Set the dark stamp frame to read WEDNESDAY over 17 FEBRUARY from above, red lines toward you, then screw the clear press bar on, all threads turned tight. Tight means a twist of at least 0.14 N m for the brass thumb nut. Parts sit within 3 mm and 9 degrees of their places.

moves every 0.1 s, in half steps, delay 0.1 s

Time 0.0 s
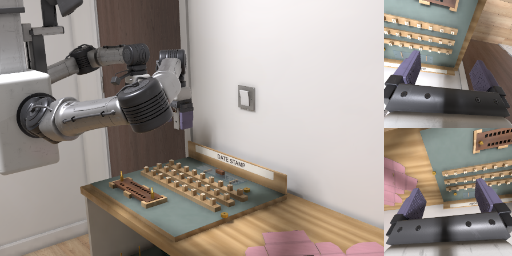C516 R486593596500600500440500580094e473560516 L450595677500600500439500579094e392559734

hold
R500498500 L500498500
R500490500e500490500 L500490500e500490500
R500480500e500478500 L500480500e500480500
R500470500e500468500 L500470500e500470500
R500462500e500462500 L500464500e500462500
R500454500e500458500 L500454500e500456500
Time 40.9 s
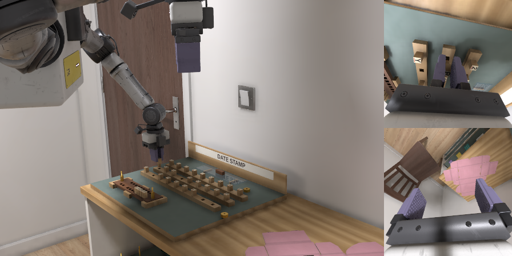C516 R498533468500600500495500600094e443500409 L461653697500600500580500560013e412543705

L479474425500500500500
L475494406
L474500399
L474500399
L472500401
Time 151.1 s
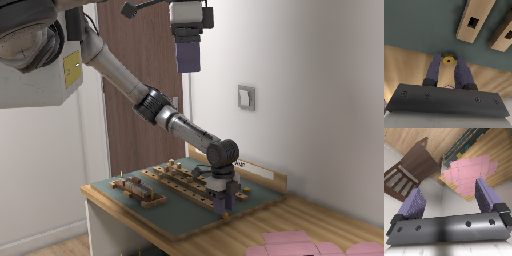C516 R498533468500600500495500600094e443500409 L519661591500600500575500567029e464589645

L499512499
hold
hold
hold
L501500501500500500471
hold
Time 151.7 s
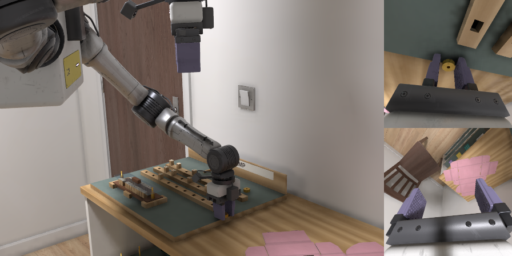C516 R498533468500600500495500600094e443500409 L519665591500600500575500567029e464590643

hold
hold
hold
hold
L500488500
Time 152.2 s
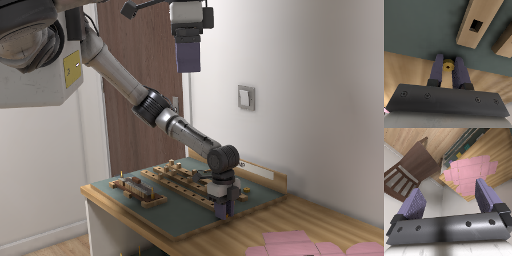C516 R498533468500600500495500600094e443500409 L520665591500600500575500567020e464590643

L500468500
L497444503500488500500
L491422506500468500500
L473426515500446500500
L449452528500424500500
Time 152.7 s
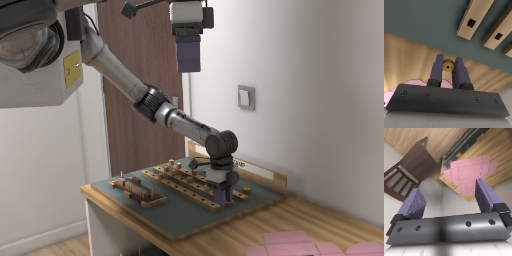C516 R498533468500600500495500600094e443500409 L518651592501600500563500577020e463589648

L428478538499410501500
L419494543499404501500
L416500546500400503500
L413502546501400501500e408520537
L413502546501400501500e405514537
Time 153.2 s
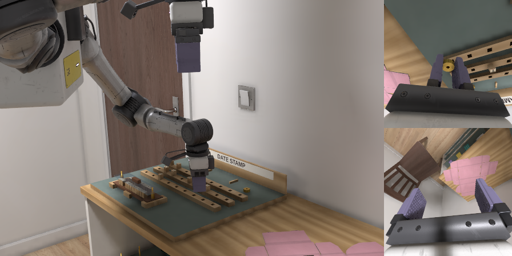C516 R498533468500600500495500600094e443500409 L499646602500600500483500599020e444594660

L416502546500400500500
L416502546500400500500
L416502546500400500500
L418502545500402500500
L420502542500406500500
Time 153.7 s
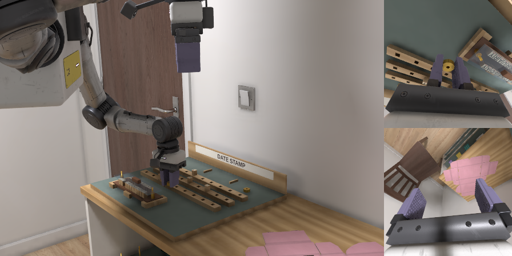C516 R498533468500600500495500600094e443500409 L476647615500600500411500545020e417597668

L433508538501420501500
L453516527501442501500e438494500
L474516514500466500500
L490510507500486500500
hold
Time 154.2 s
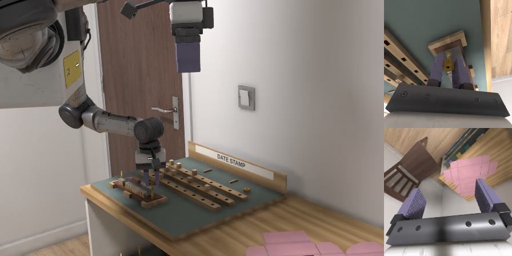C516 R498533468500600500495500600094e443500409 L463649622500600500400500492020e396595668

hold
L501500499
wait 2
L500502497
L500504497
L500506497
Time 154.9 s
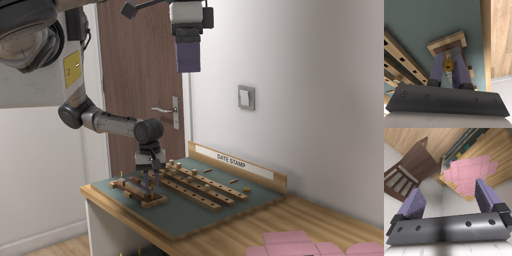C516 R498533468500600500495500600094e443500409 L463650622500600500400500492020e396596668

L500508500
L500508500
L500506500
hold
hold
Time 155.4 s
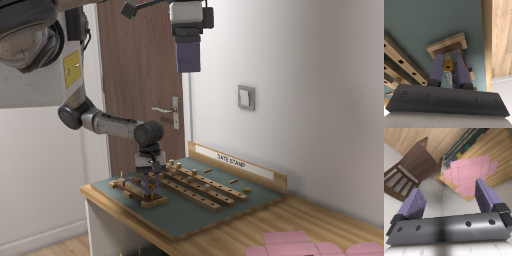C516 R498533468500600500495500600094e443500409 L463652622500600500400500492020e396596667

hold
L500504500
L500508500
L499510499
L500508500500504500500
L500504500500526500500
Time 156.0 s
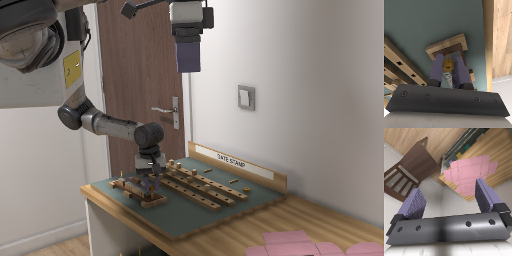C516 R498533468500600500495500600094e443500409 L463653622500600500400500492020e395596667

L501502499500552500500
L501502499500578500500
L501502499500596500500
L501502499500606500500e548466546
L501502499500608500500
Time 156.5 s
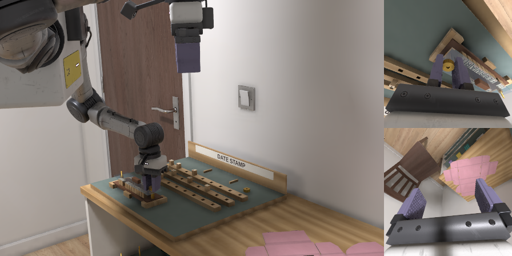C516 R498533468500600500495500600094e443500409 L463653622500600500415500552020e402592674

L501502499500606500500
L501502499499606499500
L501502499500606500500
L501502499500606500500
L501502499500606500500
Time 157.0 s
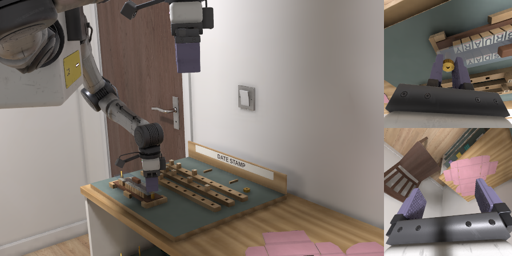C516 R498533468500600500495500600094e443500409 L463653622500600500495500600020e413584682

L501502499500608500500
L501502499500608500500
L501502499500608500500
L500502497500606500500
L500502497500606500500e535478510
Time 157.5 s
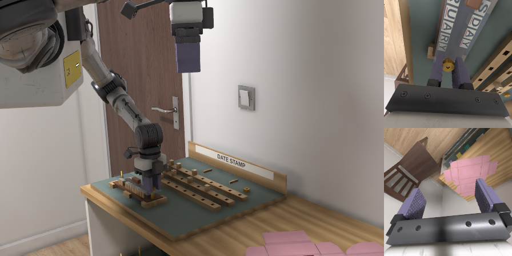C516 R498533468500600500495500600094e443500409 L463654622500600500580500559020e422578686

L500502497500606500500
L500502497500608500500
L500502497500608500500
L500502497500606500500
L500502497500606500500
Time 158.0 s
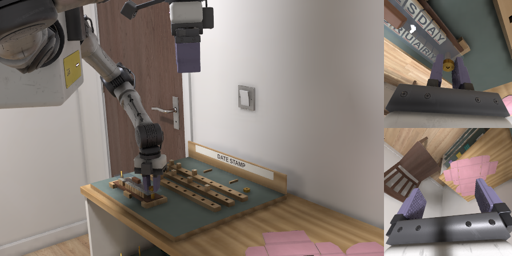C516 R498533468500600500495500600094e443500409 L463654622500600501594500467020e430573688

L500502497500606500500
L500502497499606501500
L500502497500608500500
L500502497500608500500
L500502497500606500500
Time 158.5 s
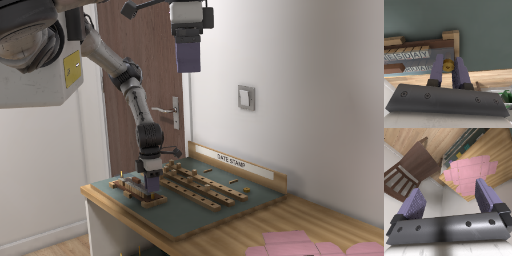C516 R498533468500600500495500600094e443500409 L463654622500600500525500403020e438568689

L500500497500606500500
L500500497500606500500
L500500497500606500500
L500500497500602500500e538478493
L500500497500584500500
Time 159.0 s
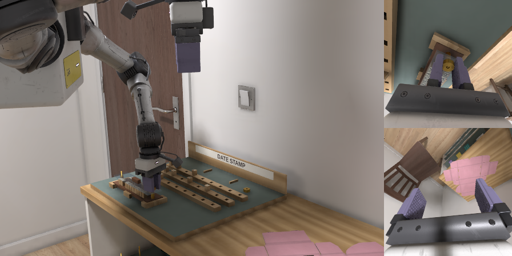C516 R498533468500600500495500600094e443500409 L463654622500600500434500425020e445564689

L501500499500562500500
L501500499500534500500
hold
hold
L501500499500500500510
